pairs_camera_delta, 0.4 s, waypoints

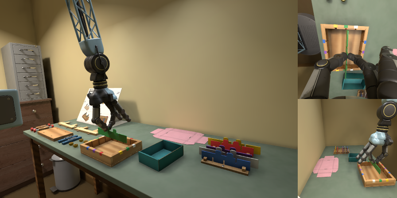R -189 122 723, 10 97 22, 61 -23 76, 0, tips 0 -11 175, 30 106 172, 0 9 178, -30 106 172. Base. Camera 1122, -5 -99 -13

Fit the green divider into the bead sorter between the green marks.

position x=-3 y=+9 z=+3 rotation rx=+1.3 ry=-0.1 rz=-0.3 thumb thumb_x=+0 thumb_y=+13 thumb_z=-6 index index_x=+0 index_y=+3 index_z=-2 middle middle_x=+0 middle_y=-20 middle_z=-10 ring ring_x=+0 ring_y=+3 ring_z=-2 | base forward=+0 left=+0 turn_left=+0.0
